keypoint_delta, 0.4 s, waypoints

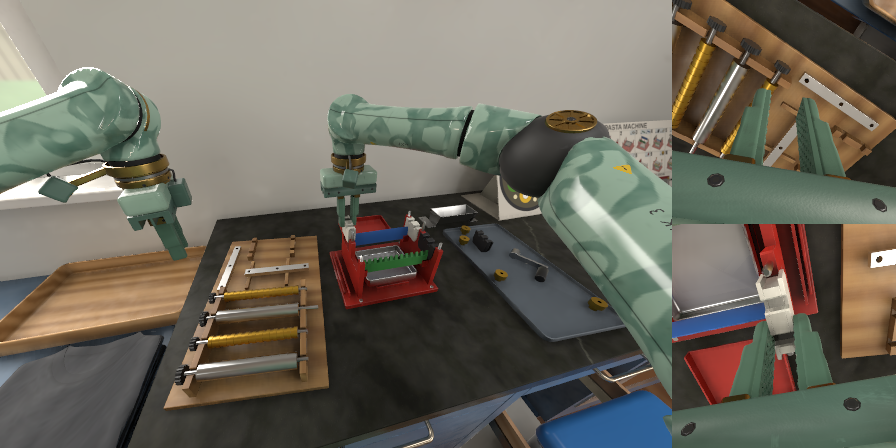R 27 287 435, 1 100 -4, -98 0 -22, 16. L -271 252 296, 1 100 -4, -46 4 89, 22. Base. Head -12 34. Camera 1348, 0 57 82, 100 0 0

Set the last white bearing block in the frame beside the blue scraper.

R500510501485500496516500503 L500500500 B500500500
